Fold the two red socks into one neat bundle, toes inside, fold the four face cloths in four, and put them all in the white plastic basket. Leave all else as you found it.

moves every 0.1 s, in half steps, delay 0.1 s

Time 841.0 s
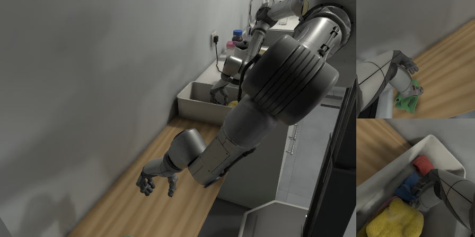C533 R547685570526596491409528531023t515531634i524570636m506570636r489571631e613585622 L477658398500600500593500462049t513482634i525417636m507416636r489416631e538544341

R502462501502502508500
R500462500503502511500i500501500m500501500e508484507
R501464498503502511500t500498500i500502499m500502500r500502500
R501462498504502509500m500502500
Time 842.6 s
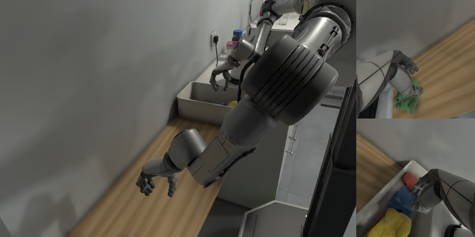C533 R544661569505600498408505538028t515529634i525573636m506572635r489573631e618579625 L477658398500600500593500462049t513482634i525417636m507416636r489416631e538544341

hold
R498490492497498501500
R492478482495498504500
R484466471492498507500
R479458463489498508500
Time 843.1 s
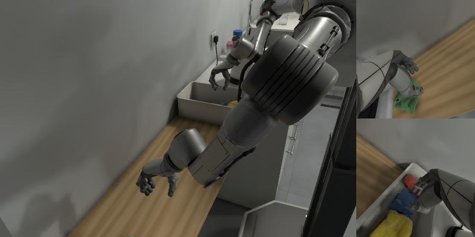C533 R542657565502600495407504537028t515529634i525573636m506572635r489573631e617578625 L477658398500600500593500462049t513482634i525417636m507416636r489416631e538544341

R474460456484496507500
R471468450483496506500e472500496
R466478445480496507500e468510492
R463488443479494509500e472520489
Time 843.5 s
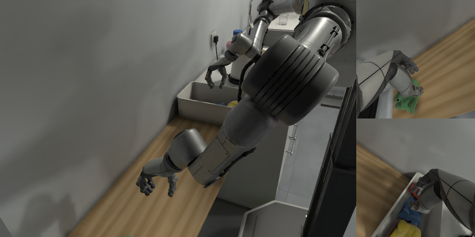C533 R536650556498599485406504534028t515529634i525573636m506572635r489573631e614578625 L477658398500600500593500462049t513482634i525417636m507416636r489416631e538544341

R461492442476494510500e475526487
R461492442476494510500e475528484
R459496441476494510500e476532482
R458496440474494511500e477534480
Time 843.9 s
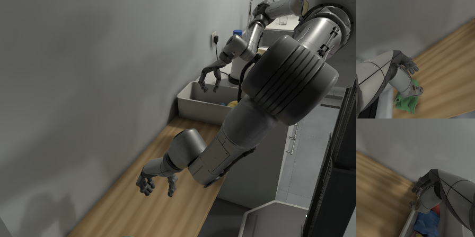C533 R526649541493594467404503529028t515529634i525573636m506572635r489573631e607585621 L477658398500600500593500462049t513482634i525417636m507416636r489416631e538544341

R459496438474494511500
R459498438474494511500
R459500438474494511500
R459500438472494510500
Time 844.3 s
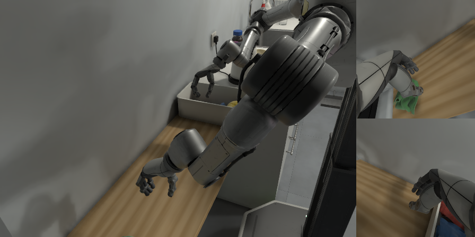C533 R517648529489587452403501525028t515529634i525573636m506572635r489573631e603591617 L477658398500600500593500462049t513482634i525417636m507416636r489416631e538544341

R459500438472494510500e477544467
R459502441475494509500e476544464
R459504441475492509500e478548461
R460504439473492508500
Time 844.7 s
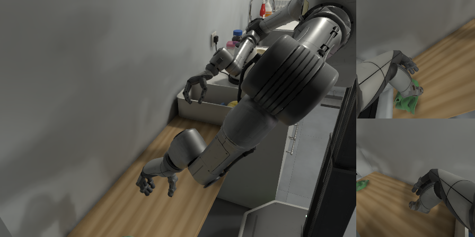C533 R507648514487574434402500519028t515529634i525573636m506572635r489573631e597603608 L477658398500600500593500462049t513482634i525417636m507416636r489416631e538544341

R460504439472492505500
R460508439470492504500
R459510438470490504500
R460510439471490502500
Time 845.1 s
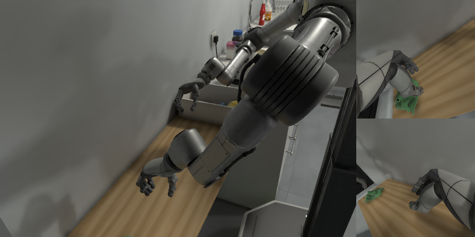C533 R498649500490558419401500512028t515529634i525573636m506572635r489573631e592612598 L477658398500600500593500462049t513482634i525417636m507416636r489416631e538544341

R463508443474490502500
R466508449476492503500
R474508461480494503500
R483506472487496502500
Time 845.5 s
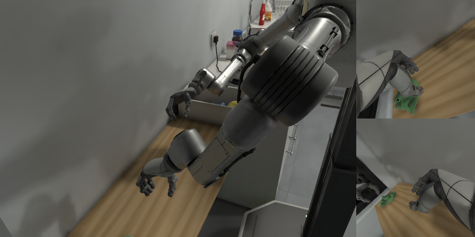C533 R490651488496543410400500505028t515529634i525573636m506572635r489573631e585618588 L477658398500600500593500462049t513482634i525417636m507416636r489416631e538544341

R493502487
R501498498497500501500
hold
hold
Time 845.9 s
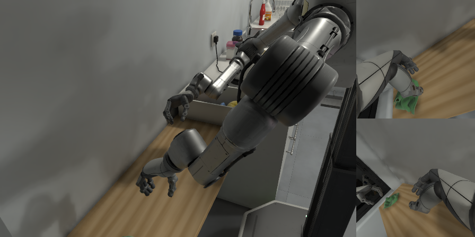C533 R489651487496540409400500504028t515529634i525573636m506572635r489573631e584619586 L477658398500600500593500462049t513482634i525417636m507416636r489416631e538544341

hold
hold
L502502496501496503500
L504504493502492505500t500497500i500502500m500502500r500501500
L503508486502486508500t500495500r500503500
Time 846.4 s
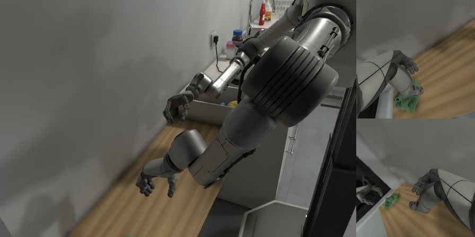C533 R489651487496541409400500504028t515529634i525573636m506572635r489573631e584619586 L477659397499600500594502465049t513482634i525417636m507417636r489416631e538545341

L503512481503482511500t501490499i500505499m500503499
L504516477502478513500t500498500i500502500m500501500
L502520476502476513500t500502500m500501500
L501522473502476513500i500499500
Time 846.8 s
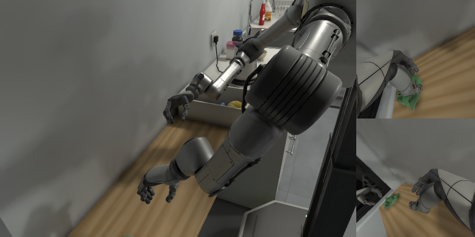C533 R489651487496541409400500504028t515529634i525573636m506572635r489573631e584619586 L476662392490600502597510480041t514477634i525420636m507419635r489419631e539548340

L501520473501476514500
L503522474501474514500
L501522473501474514500
L502524471499474513500
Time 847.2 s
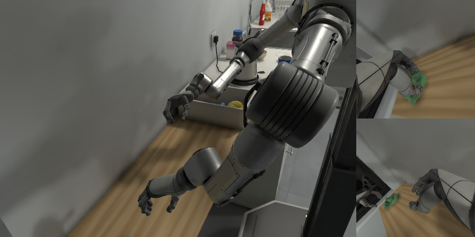C533 R489651487496541409400500504028t515529634i525573636m506572635r489573631e584619586 L475667386480598501598520498043t514479634i525420635m507419635r489419631e540555340

L501524473499476515500e493536505
L499524472499476515500e492538507
L499524472497474514500e491542509
L502528471498474512500
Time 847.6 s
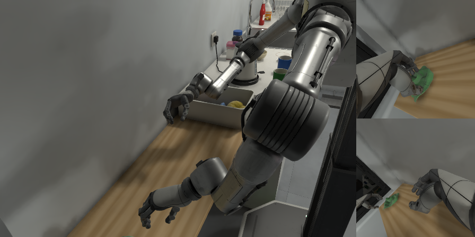C533 R489651487496541409400500504028t515529634i525573636m506572635r489573631e584619586 L474673380471596496594529515043t514479634i525420635m507419635r489419631e538562341

R502498501 L500526470497476514500
L498526470495476513500
L498528471493474512500
L499530472493474512500
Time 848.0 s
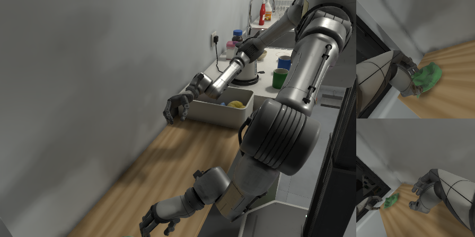C533 R489651487496541409400500504028t515529634i525573636m506572635r489573631e584619586 L473679373464592487587538531043t514479634i525420635m507419635r489419631e538572342

L498528470492474514500
L499528472493476512500
L498524474494480511500
L499518481495484509500
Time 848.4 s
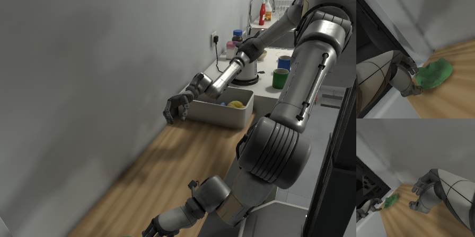C533 R489651487496541409400500504028t515529634i525573636m506572635r489573631e584619586 L472685367459588477577547543043t514479634i525420635m507419635r489419631e538582345

L501512487494488506500
L501506494
L501500498499498502500
hold
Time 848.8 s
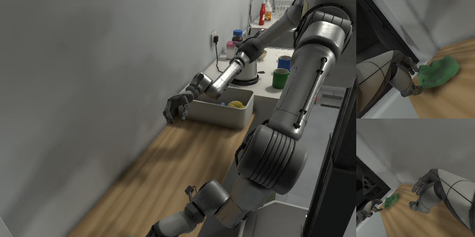C533 R489651487496541409400500504028t515529634i525573636m506572635r489573631e584619586 L472687364458587473573550546043t514479634i525420635m507419635r489419631e538586346

hold
L504508502
L503516504500498500500e493518512
L503522504e492520514
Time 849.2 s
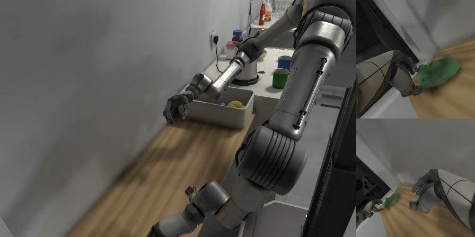C533 R489651487496541409400500504028t515529634i525573636m506572635r489573631e584619586 L472689365458587473573550547043t514479634i525420635m507419635r489419631e538587347

L503522504
L504522502
L502518501
L501514498
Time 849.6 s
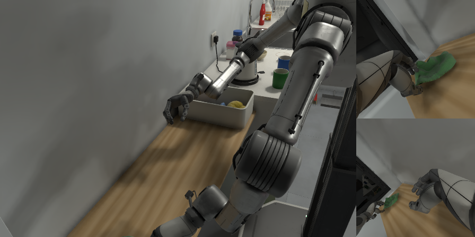C533 R489651487496541409400500504028t515529634i525573636m506572635r489573631e584619586 L472694365458587473573550547043t514479634i525420635m507419635r489419631e538591349

L500510500
L496504498
L493500496t500498500i500501500m500502500r500501500
L494500494t500497500m500501500r500502500
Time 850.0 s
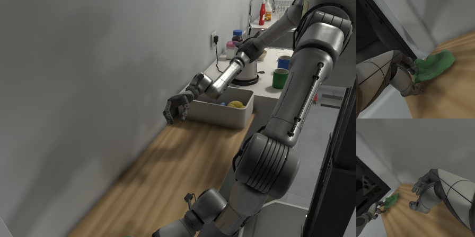C533 R489651487496541409400500504028t515529634i525573636m506572635r489573631e584619586 L471696364458587473573550547043t514479634i525420635m507420635r489419631e538593350

L496500495t501490498i500504499m500503499r500505500
L497500496t500498500i500502500m500503500r500502500
L498500499t500497500i500504500m500505500r500504500
L498500499r500504500
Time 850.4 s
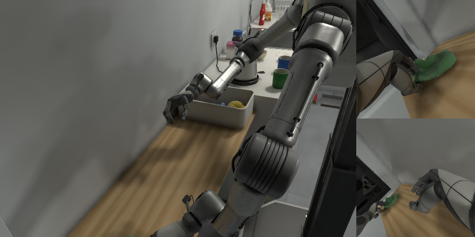C533 R489651487496541409400500504028t515529634i525573636m506572635r489573631e584619586 L469696363458587473573550547034t515474634i525423635m507424635r489423631e538593350

Li500504500m500503500
Lt500493499r500504500
Lt502481495i499509498m500505498r500504500
Lt503470490i499516496m500509497r500504500
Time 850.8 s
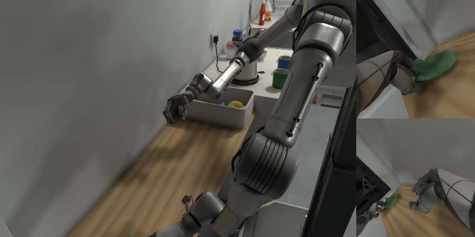C533 R489651487496541409400500504028t515529634i525573636m506572635r489573631e584619586 L469696363458587473573550547022t516466633i524428635m507427635r489428631e538593350

L501496498t503472489i499516495m500510497r500503500
Lt501482492i499512496m500508498r500504500
Lt500487495i499510497r500504500
Lt500487494i499511496m499505499r500504500
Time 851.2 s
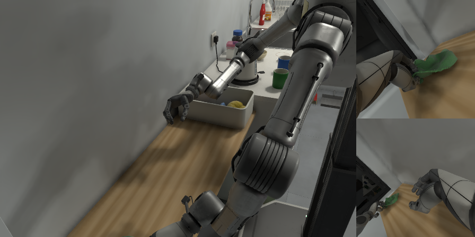C533 R489651487496541409400500504028t515529634i525573636m506572635r489573631e584619586 L469696363458587473573550547001t519452629i524435633m507435633r489433631e538593350

Lt500485494i499513496m499506499r500503500
L504496502t500485493i498514495m500507498r500503500
Lt501484493i498515495m500507498
L504494502t501483492i498516495m500508498r500502500
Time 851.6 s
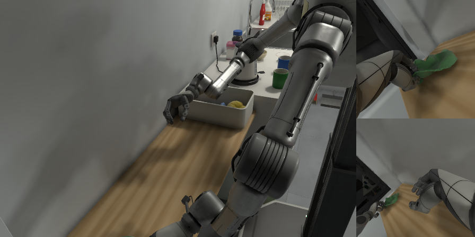C533 R489651487496541409400500504028t515529634i525573636m506572635r489573631e584619586 L469696363458587473573550547000t519451629i525434634m507436634r489437631e538593350

L505494503t501482492r500502500
Lt501481491i498517494m500508497r500502500
L504496502t501480491i497517494m500508497r500502500
L504496502t501480490i497518493r500502500
L504496502t501480490m499509496
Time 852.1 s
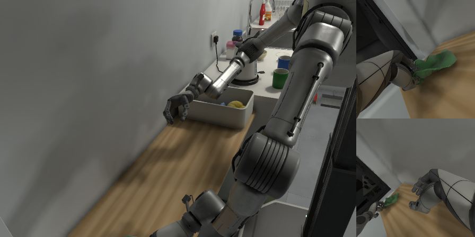C533 R489651487496541409400500504028t515529634i525573636m506572635r489573631e584619586 L469696363458587473573550547000t519451630i525435635m507437635r489440631e538593350

Lt502479490i497519493r500502500
Lt502479490
Lt502479490m500509496
Lt502479489
Lt502478489m500509496
Lt502478489
Lt502478489
Lt502478489i498520492m499510496r500501500
Lt502478489
Lt502478489
Lt502478489
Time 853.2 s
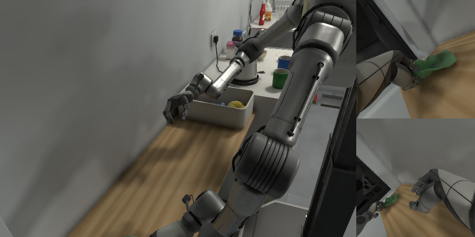C533 R489651487496541409400500504028t515529634i525573636m506572635r489573631e584619586 L469695363458587473573550547000t519451631i527436635m506439635r489442631e538593350

L502496501t502478489
L502486501501502498500t502478489
L499476502502504496500t502478489
L496464503503506495500t502478489e491462488
L495456504504506493500t502478489e490450485
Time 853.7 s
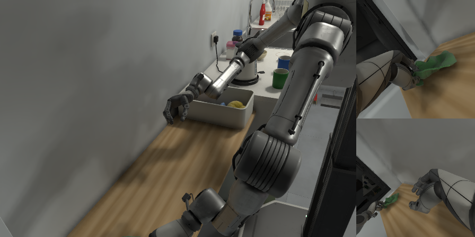C533 R489651487496541409400500504028t515529634i525573636m506572635r489573631e584619586 L469693364459588474574548546000t519451631i527436635m506438635r489442631e537588348

L494446506505508491500t502478489
L493440508506510489500t502478489
L493438508508512490500t502478489
L491440509507512492500t502478489
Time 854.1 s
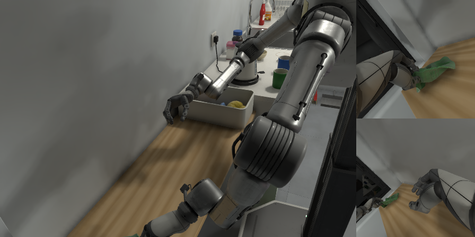C533 R489651487496541409400500504028t515529634i525573636m506572635r489573631e584619586 L468682365464591480580541543000t519451631i527436635m506438635r489442631e537575344

L492440510505512491500t502478489
L494440511503514490500t502478489
L493440512506514489500t502478489
L494440515506516489500t502478489
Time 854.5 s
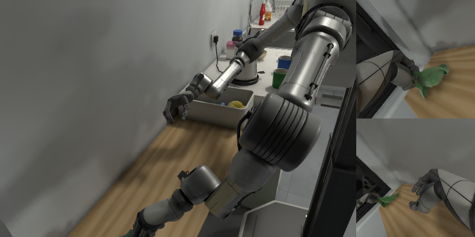C533 R489651487496540409400500504028t515529634i525573636m506572635r489573631e584619586 L466670367468594486587535536000t519451631i527436635m506438635r489442631e539562341

Re496500498 L495440518506516489500t502478489e505436496
L497440521505516491500t502478489
L496440523505516491500t502478489
L498442524503518490500t502478489
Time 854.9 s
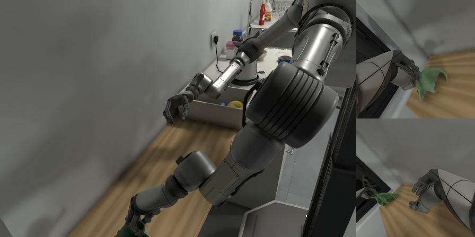C533 R489651487496541409400500504028t515529634i525573636m506572635r489573631e584619586 L465658371474596493592527527000t519451631i527436635m506438635r489442631e540549339

L498444524503518490500t502478489
L497444526502518492500t502478489
L499448527500520491500t502478489
L500450530499520493500t502478489
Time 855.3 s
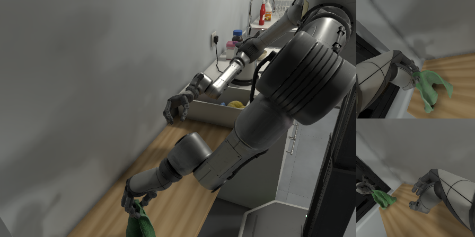C533 R489651487496541409400500504028t515529634i525573636m506572635r489573631e584619586 L464647376480598497597520515000t519451631i527436635m506438635r489442631e544539339

L499450531499520493500t502478489
L500450534499518493500t502478489
L502452538498520492500t502478489
L501452539496520491500t502478489
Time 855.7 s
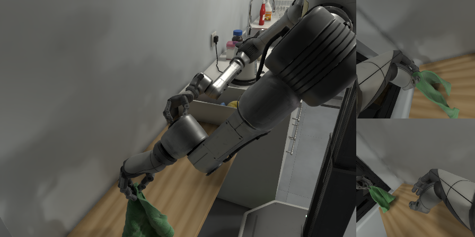C533 R489651487496541409400500504028t515529634i525573636m506572635r489573631e584619586 L464637383485599499599515501000t519451631i527436635m506439635r489442631e546533339

L504454543496520491500t502478489
L505454546497520494500t502478489
L506456547497522494500t502478489
L505458549498522492500t502478489r500501500
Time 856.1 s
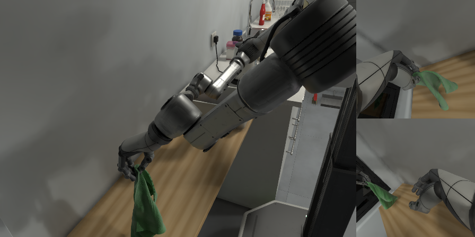C533 R489651487496541409400500504028t515529634i525573636m506572635r489573631e584619586 L464628392491600497599509486000t519451631i527436635m506439635r489442631e547529340

L506460551498522492500t502478489
L508464552497522494500t502478489
L509468550497522494500t502478489
L509472550497522494500t502478489
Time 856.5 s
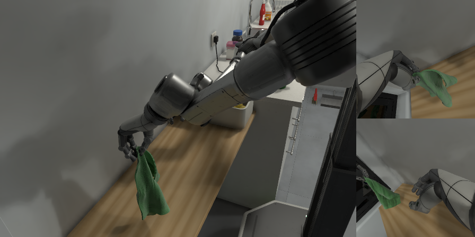C533 R489651487496541409400500504028t515529634i525573636m506572635r489573631e584619586 L465621401495600496596503472000t519451631i527436635m506439635r489443631e546528340

L511476551498524495500t502477489
L511478551499524497500t502478489
L512480550499524497500t502478489m500510495
L512480552496526498500t502477488i495519492
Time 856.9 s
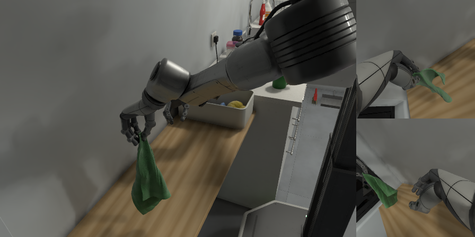C533 R489651487496541409400500504028t515529634i525573636m506572635r489573631e584619586 L467616413498600495589499454000t519451631i527436635m506439635r489443631e543529341

L512482552496526498500t502477488
L513482555497526501500t502478488
L515484556497526501500t502477488i497520492
L515484556497528501500t502477489e468510517
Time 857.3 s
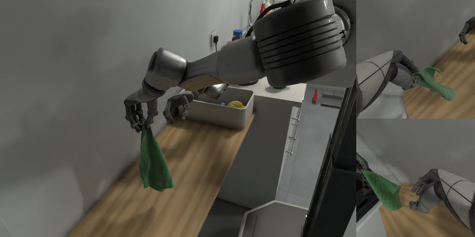C533 R489651487496541409400500504028t515529634i525573636m506572635r489573631e584619586 L469613424498600493579497438000t519451631i525436635m507439635r489443631e538532343

L517486557497528501500t502477489e467506518
L517488557499528502500t502477489
L516492554499528502500t502477489
L514494549498526504500t502477488m499511495r500501500
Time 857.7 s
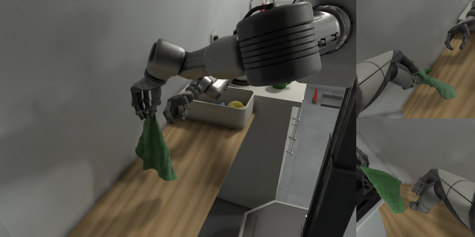C533 R489651487496541409400500504028t515529634i525573636m506572635r489573631e584619586 L472611435496600492564497424000t519450631i526435636m507439635r489443631e532533347

L515496540499520502500t502477488
L511496529499514502500t502477488i496521491
L507498516t502477488
Lt502477488
